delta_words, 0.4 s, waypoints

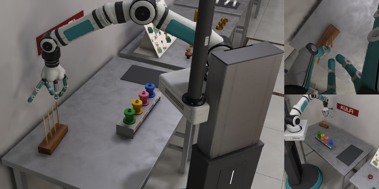R -350 894 1341, 0 100 0, 85 1 -53, 20, tips 0 -18 146, 113 -37 129, 10 14 146, -11 14 147, -113 -36 129. Base. Camera 1123, 2 55 84, 100 -4 0

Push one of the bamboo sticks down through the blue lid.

R down 59 away 2 tipaway 0 close 5t500504500i500500500m498498500r502497500l500499500 B500500500
